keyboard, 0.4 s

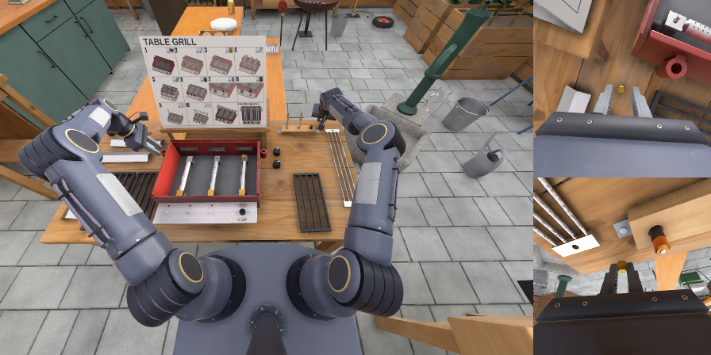R 275 647 742, 12 87 49, -97 0 25, 15. L -464 618 523, 33 94 9, 27 0 -96, 31. Base. Camera 1504, 0 85 53, 100 0 0

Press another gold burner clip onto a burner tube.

R> a27 r51 s76 x15 L> f42
